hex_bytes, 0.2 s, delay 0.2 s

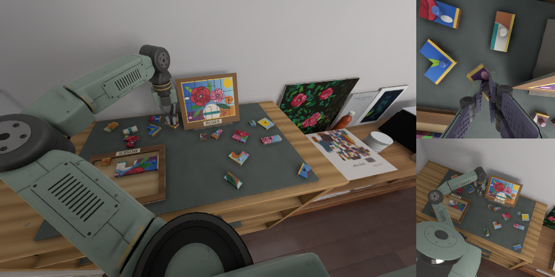R -166 393 480, 0 100 0, 94 0 35, 9. Base. Camera 465, 0 73 68, 100 0 0

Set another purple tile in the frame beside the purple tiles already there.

71B78D7E98017FDB97FFF800800800
